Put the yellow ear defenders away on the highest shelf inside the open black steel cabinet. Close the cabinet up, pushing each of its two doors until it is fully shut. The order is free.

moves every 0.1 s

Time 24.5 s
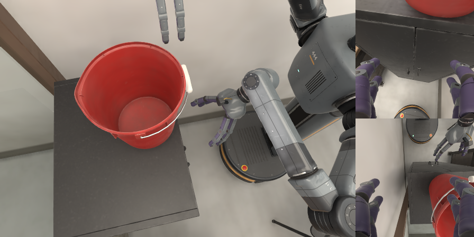C566 R493620385500600500520500402151t522413676i522587676m478587676r478413676e584605408 L529702334438575477465499594151t522588676i522413676m478412676r478587676e606666250

L525495505e503493499
L516497503
L508499502
L503499501
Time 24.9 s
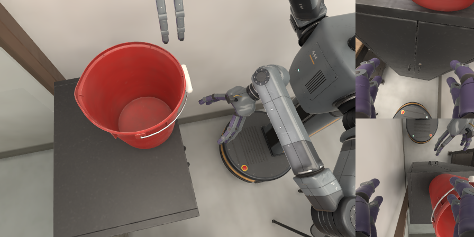C566 R492620385500600500520500402151t522413676i522587676m478587676r478413676e585605408 L535701335439576477464500593151t522588676i522413676m478412676r478587676e607664249

hold
hold
hold
L500500500
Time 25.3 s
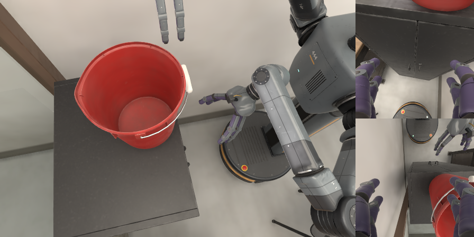C566 R492620385500600500520500402151t522413676i522587676m478587676r478413676e585605408 L535701335439576477464500593151t522588676i522413676m478412676r478587676e607664249

hold
hold
hold
